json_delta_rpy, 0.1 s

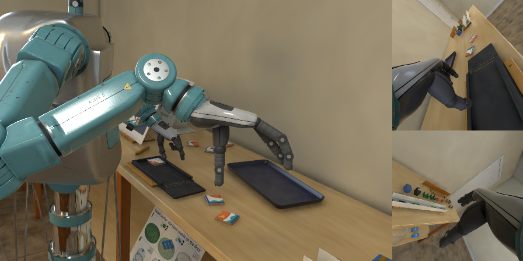R 411 -479 333, 36 -22 -91, 89 -21 40, 96, tips 15 -12 123, 21 106 124, 4 106 125. L 319 227 77, 27 1 -96, -77 61 -21, 45, tips 15 -5 124, 15 -88 126, 6 -44 74. Base. Camera 245 -1034 572, 11 95 -29, 99 -10 7

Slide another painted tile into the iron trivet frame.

{"left": {"position": {"x": 14.0, "y": -20.3, "z": -0.4}, "rotation": {"roll": -2.7, "pitch": 0.0, "yaw": 4.9}}}
